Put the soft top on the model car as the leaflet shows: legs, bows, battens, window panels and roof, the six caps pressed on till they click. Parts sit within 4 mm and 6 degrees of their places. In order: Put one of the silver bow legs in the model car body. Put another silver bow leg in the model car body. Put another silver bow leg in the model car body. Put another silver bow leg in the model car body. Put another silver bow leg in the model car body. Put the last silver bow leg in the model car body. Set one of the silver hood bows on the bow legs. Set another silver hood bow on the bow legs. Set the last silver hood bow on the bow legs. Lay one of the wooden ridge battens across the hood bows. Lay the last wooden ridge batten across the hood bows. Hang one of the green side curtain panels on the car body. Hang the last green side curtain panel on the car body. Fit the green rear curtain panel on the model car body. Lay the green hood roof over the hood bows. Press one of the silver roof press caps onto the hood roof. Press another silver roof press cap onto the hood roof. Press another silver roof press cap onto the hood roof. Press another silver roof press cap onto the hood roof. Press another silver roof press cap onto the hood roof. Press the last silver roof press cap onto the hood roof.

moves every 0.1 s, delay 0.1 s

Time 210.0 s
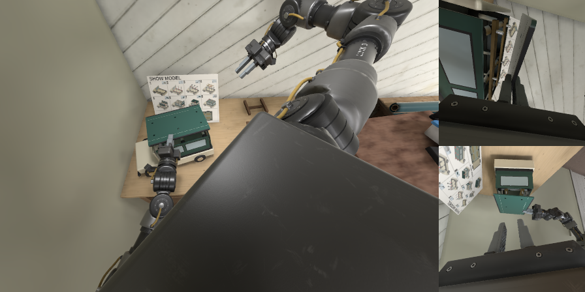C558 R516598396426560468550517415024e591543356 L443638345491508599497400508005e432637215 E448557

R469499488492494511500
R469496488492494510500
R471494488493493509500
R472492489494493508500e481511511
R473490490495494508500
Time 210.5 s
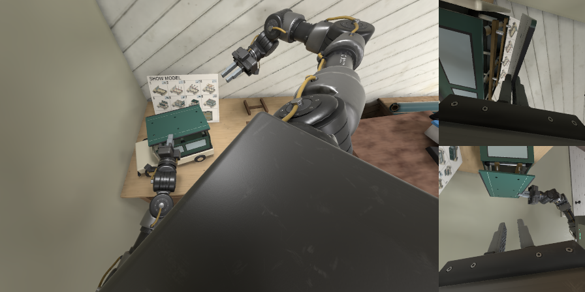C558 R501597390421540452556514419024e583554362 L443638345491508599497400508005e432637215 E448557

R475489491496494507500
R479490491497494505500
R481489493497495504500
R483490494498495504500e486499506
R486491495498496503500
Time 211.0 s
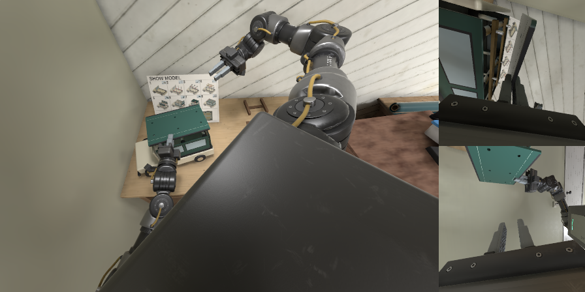C558 R489592386423528442563515424024e574557367 L443638345491508599497400508005e432637215 E448557

R488492495499497503500
R491494496499498502500
R494495497499498501500
R497497498
hold
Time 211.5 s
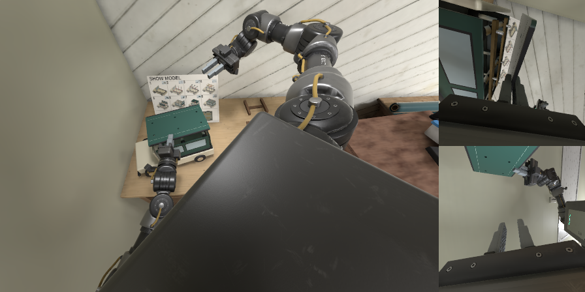C558 R483588384426523437567516427024e569557369 L443638345491508599497400508005e432637215 E448557

hold
hold
hold
hold
R496503498501499499500
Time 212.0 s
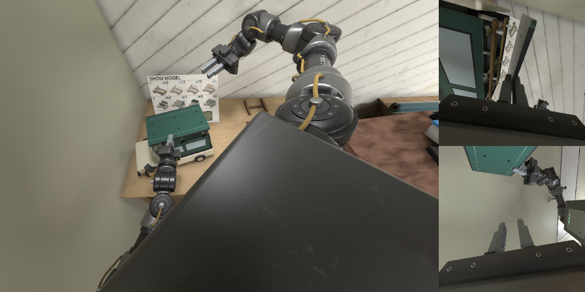C558 R483588384426523437567516427024e569557369 L443638345491508599497400508005e432637215 E448557

R487511492502497497500
R475522483505494493500
R463534473509490489500e469500511
R456542466514487485500e458497513
R454548460519484482500e447493513
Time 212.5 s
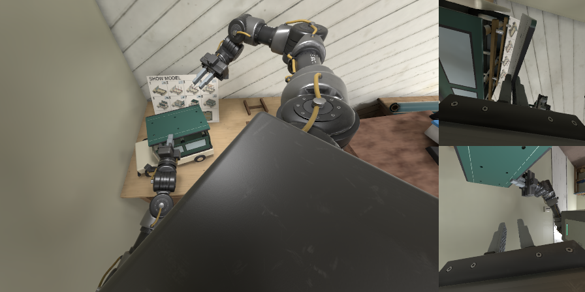C558 R471599376436536432576514436024e561558372 L443638345491508599497400508005e431637215 E448557

R457550460525481481500e438489511
R464548464530479481500e434479508
R472542474535478483500e434474503
R480533486538478485500e437468498
R487523498538479488500e442466492
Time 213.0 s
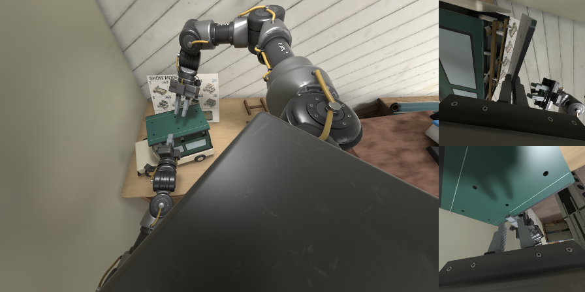C558 R453622359477582447596509473024e531551376 L443638345491508599497400508005e432637215 E448557

R491514508536481490500e450465489
R493504514531484493500e458469487
R495498515525487495500e469474488
R497497512518491497500e478481490
R499498507510495498500e488489494
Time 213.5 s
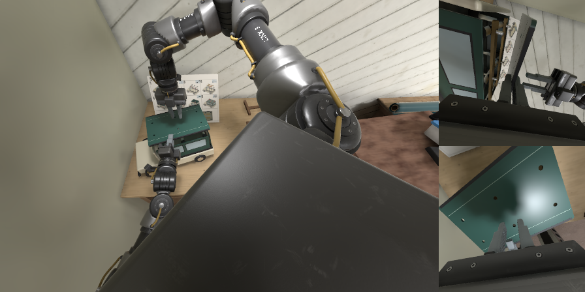C558 R449627364499600494600501505024e507535372 L443638345491508599497400508005e432637215 E448557

Re495497498
hold
R500500500
hold
hold
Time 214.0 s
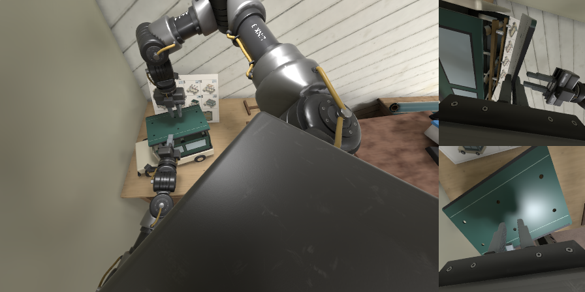C558 R448627365500600500600500507024e504533370 L443638345491508599497400508005e432637215 E448557

L500503499501501500500
L501507498
L501510498501501500500
L502510498501501499500
L501510499
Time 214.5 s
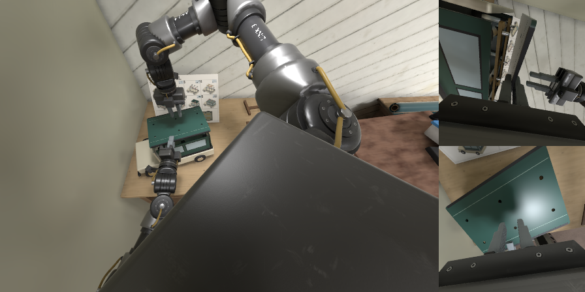C558 R449627365500600500600500507024e504533370 L444641345492508599497400507005e432637215 E448557

L500510499
L500509499
L500509499
hold
L500502500
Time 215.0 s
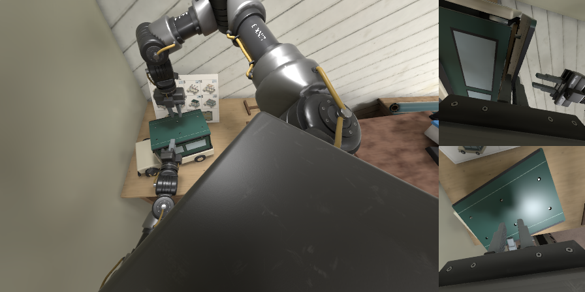C558 R449627365500600500600500507024e504533370 L444646344493508599497400507005e433638214 E448557

hold
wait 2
L500498500501500500510
L500496499501500500508
L501496495
L501498490
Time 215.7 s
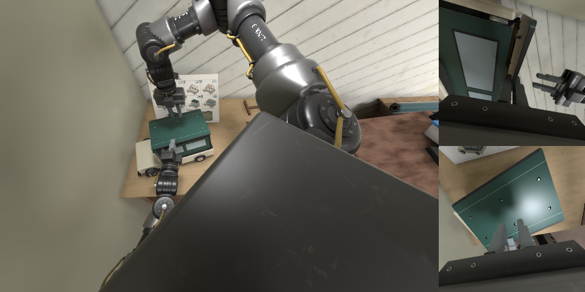C558 R449627365500600500600500507024e504533370 L444646344493507600497400507010e433638214 E448557

L501501487
L501500486
L501499486
L501500486
L501500486
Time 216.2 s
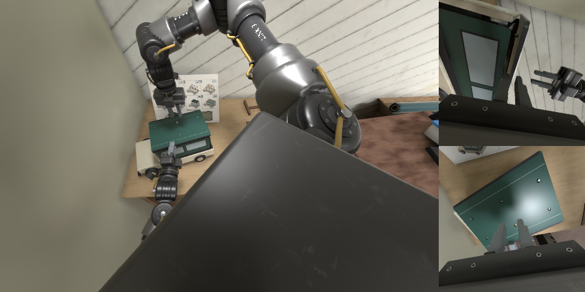C558 R449627365500600500600500507024e504533370 L444646339493507600497400507013e432639209 E448557

L501500484
L501500474
L503500463
L503500457
L503499460
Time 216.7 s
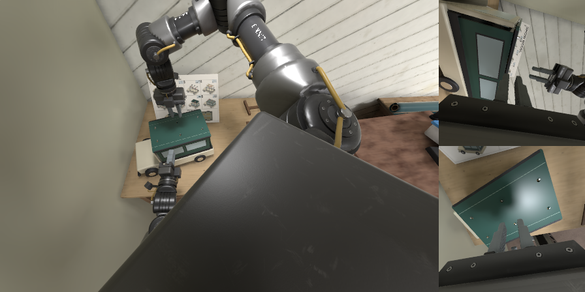C558 R449627365500600500600500507024e504533370 L445646327493507599497400507013e431642197 E448557

L502500469
L502500480
L501500491
hold
hold
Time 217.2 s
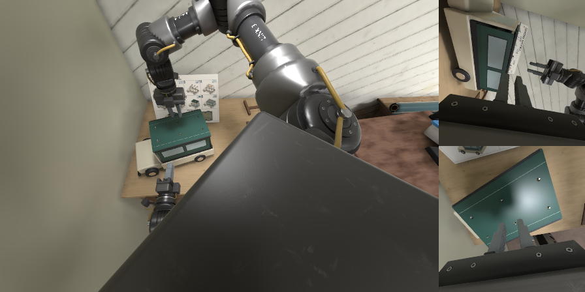C558 R449627365500600500600500507024e504533370 L446646313493507600497400507013e430644185 E448557

hold
hold
R512505502
R526511505500500500512
R542519508
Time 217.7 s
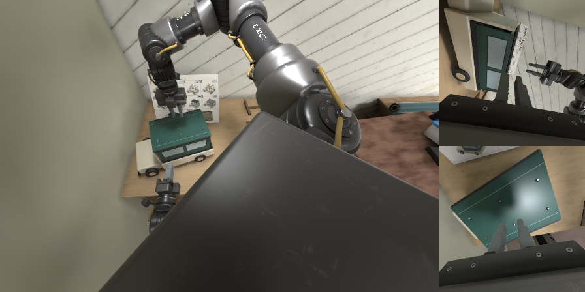C558 R452628366500600500600500507024e506533371 L446646313493507600497400506013e430644185 E448557

R550522510
R555524511 L501500500
R554523510
R553524510e552521505
R553525510e552521502
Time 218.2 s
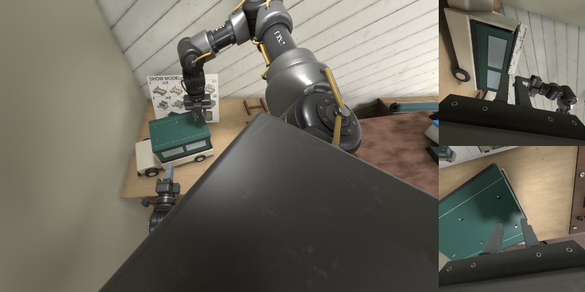C558 R476640371500600500600500507036e527540376 L446646313493507600497400506013e430644184 E448557

R553527510e549522498
R551529510e548523495 Le498501501
R550531510e545523492
R550530511
R550533509
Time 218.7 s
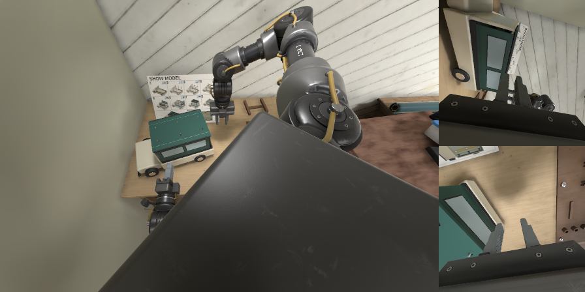C558 R502654376500600500600500507036e552551375 L446645313493507600497400506013e429643185 E448557

R548532509e537515488
R549532509e535514487
R549531510
R549532510
R548532510
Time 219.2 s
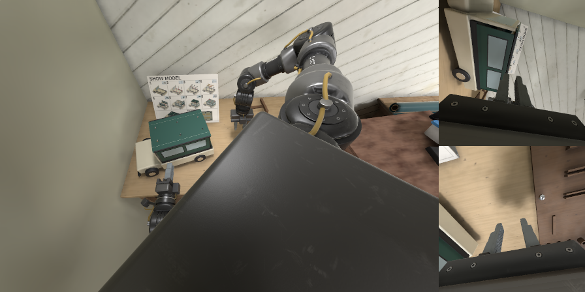C558 R527671381500600500600500507036e569559369 L446645313493507600497400506013e429643185 E448557

R547532509
R544530508
R533525507
R520518504e503510497
R509510502
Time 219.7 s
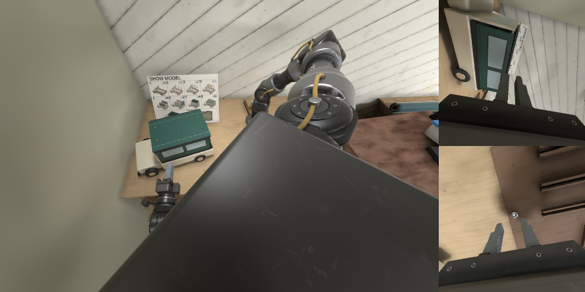C558 R548686385500600499600500507036e575563366 L446645313493507600497400506013e429643185 E448557

hold
hold
hold
hold
R499506500
R498513500501501500500
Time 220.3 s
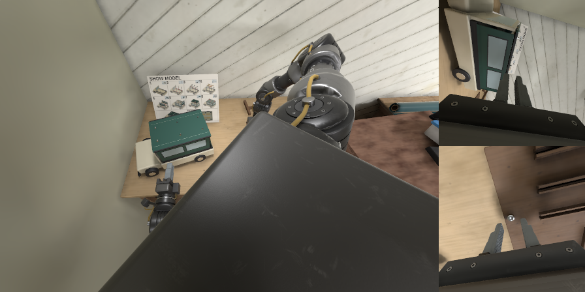C558 R550687386500600500600500507036e576565365 L446645313493507600497400506013e429643185 E448557

R498519500
R499520500
R499516499
R499511499
R500505500
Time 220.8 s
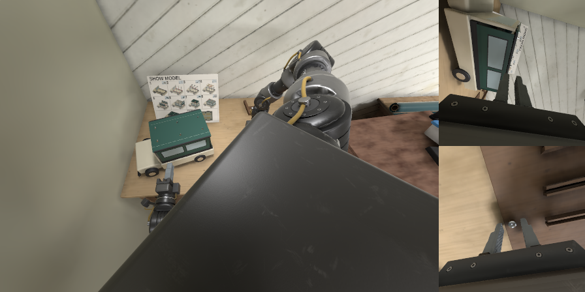C558 R549695385500600500600500506036e571570367 L446645313493507600497400506013e429643185 E448557

hold
hold
R500500499500500500464
hold
hold
hold
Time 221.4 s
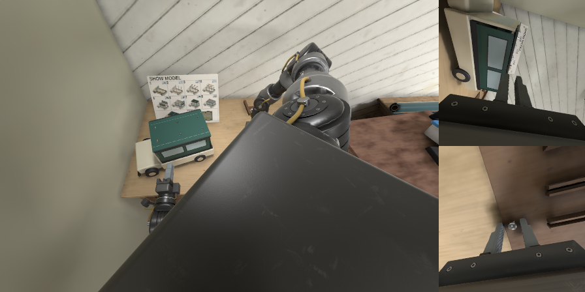C558 R549697385500600501600500506026e570571367 L446645313493507600497400506013e429643185 E448557

hold
hold
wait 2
R499486500
R497471500
R487461498
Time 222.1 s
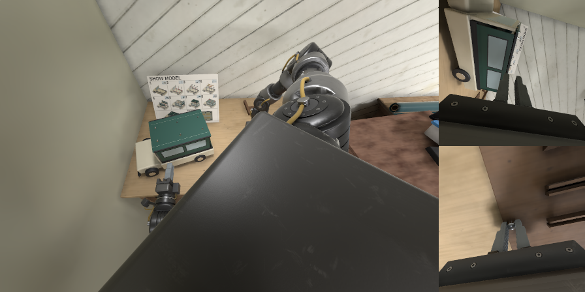C558 R549695385500600500600500506015e571570367 L446646313493507600497400506013e429643185 E448557

R476459496
R463461494
R453464493
R449467493
R448468493
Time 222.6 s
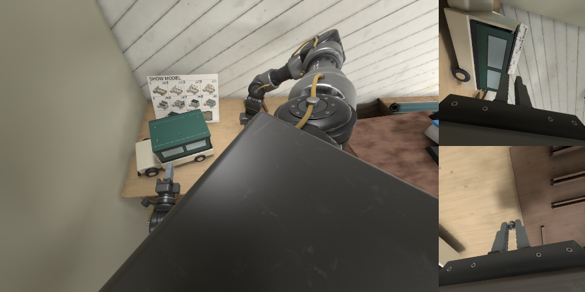C558 R535676383500600501600500506015e575562366 L446645313493507600497400506013e429643185 E448557

R449468492e471494513
R449467491
R449467492
R449467492
R449468492
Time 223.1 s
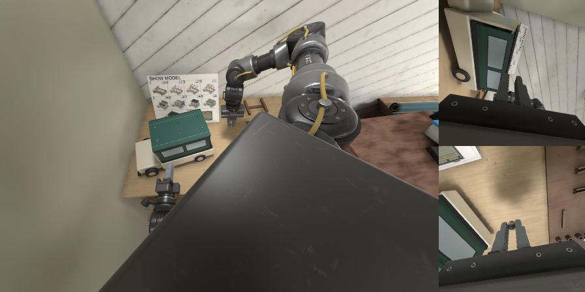C558 R510659379500600501600500506015e562558372 L446645313493507600497400506013e429643185 E448557

R449469491
R447472492
R446478491e449486506
R444485491e444484502
R441491491e441489500
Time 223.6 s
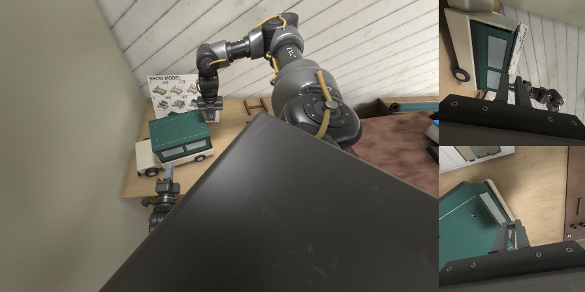C558 R484644375500600501600500506015e540554376 L446645313493507600497400506013e429643185 E448557

R440495490e439491495
R440497490e440490492
R441496491e442492488
R441496491e444497485
R441495491
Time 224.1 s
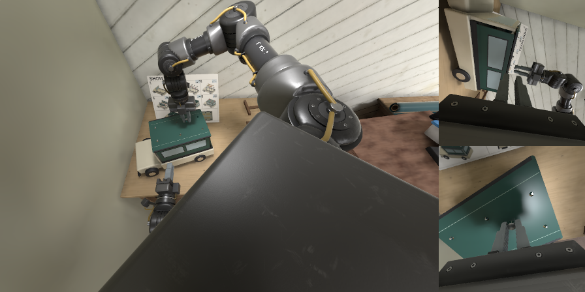C558 R454642371500600500600500506015e509548373 L446645313493507600497400506013e429643185 E448557

R441496490
R442498490
R445499491
R457502493
R472504496
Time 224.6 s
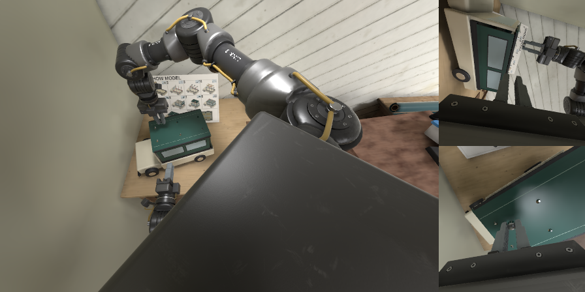C558 R424640366501600500600499506015e481549361 L446645313493507600497400506013e430643185 E448557

R487503499
hold
hold
R501500500
hold
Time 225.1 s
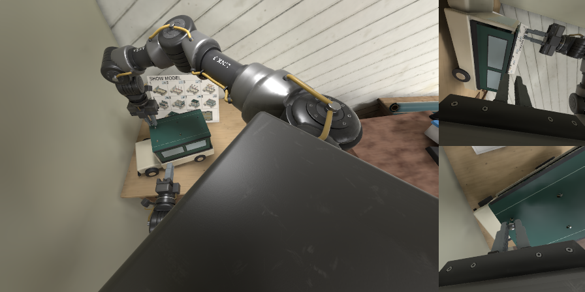C558 R417641365500600501600500506015e473551355 L446645313493507600497400506013e429643185 E448557

R500503499500499500500
R500508499
R501513500
R501515500
R500514500
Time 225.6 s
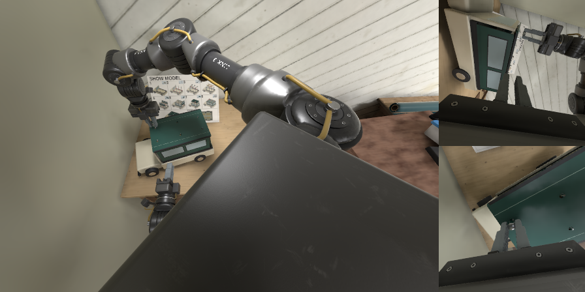C558 R417644365500600500600500507015e473553355 L446645313493507600497400506013e429643185 E448557

R499513500
R500509500
hold
R501506500
hold
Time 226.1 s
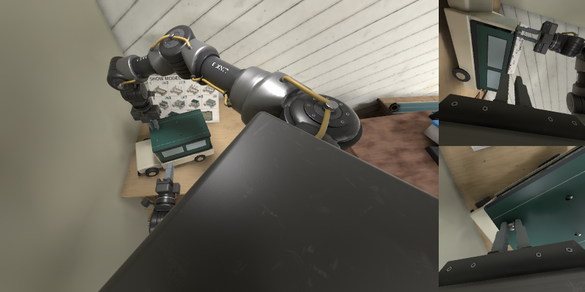C558 R417648365500600501600500507015e472556355 L446645314493506600497400506013e429644186 E448557

R500504501
R500501500
R500498500
R500496500
R500495501
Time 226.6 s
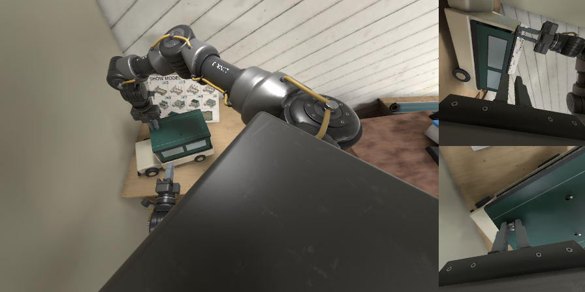C558 R417648365500600501600500507015e473556355 L446645313493507600497400506013e429643185 E448557

R501495500
hold
hold
hold
R500502500
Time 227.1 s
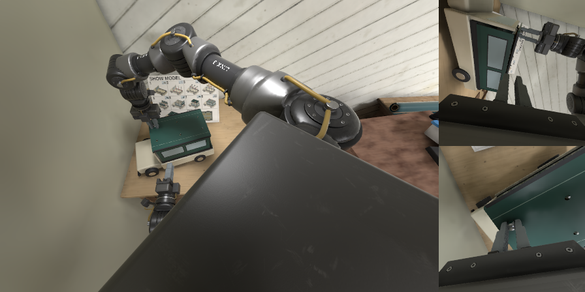C558 R417647365499600501600501507015e473555355 L446645313493507600497400506013e429643185 E448557

R500504499500500499510
R500503499
hold
hold
R500498500
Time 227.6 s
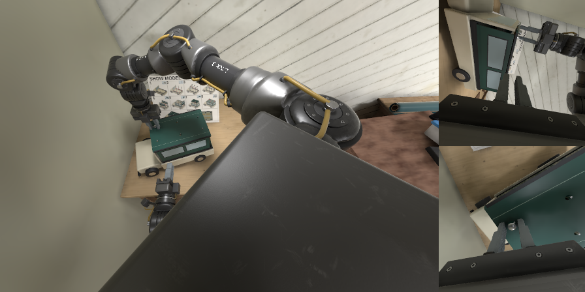C558 R417648365500600500600500507025e472556355 L446645313493507600497400506013e429643185 E448557

R501487500
R502475499
R507469498
R514470495e517471512
R527481491e527474518
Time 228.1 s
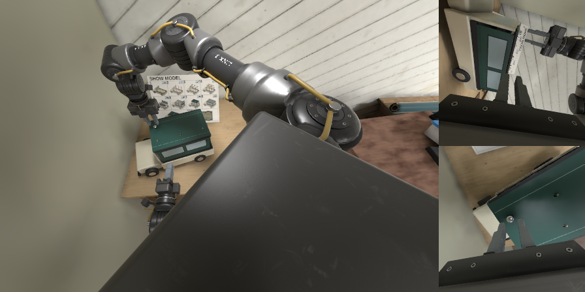C558 R419638364500600501600500507025e475550357 L446645313493507600497400506013e430643185 E448557

R540493487500500500511e535485522
R549503484e544497526
R553508483499500500500e545503524
R555510483e543505520
R555509482
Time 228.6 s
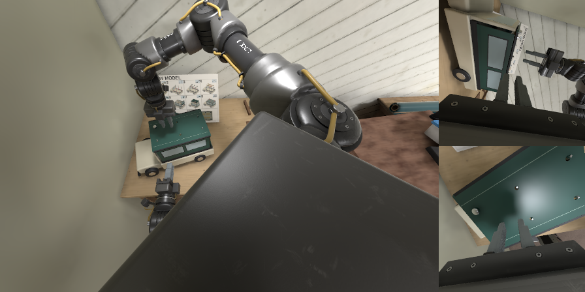C558 R440637357499600501600500507025e493544367 L446645313493507600497400506013e429643185 E448557

R554509481
R554509482
R554510482
R555510483
R554510483e537507506
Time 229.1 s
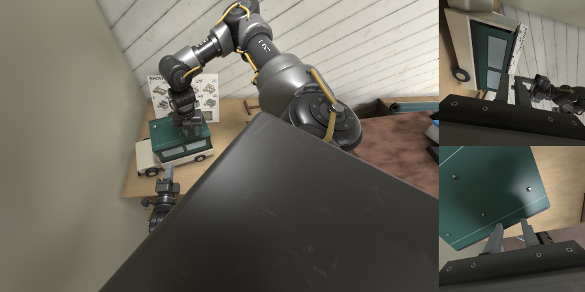C558 R468641348499600501600501507036e514547375 L446645313493507600497400506013e429643185 E448557

R553512483e534508504
R551517482e534513504
R549522483e534520501
R550526484e536522500
R548527485e535521498
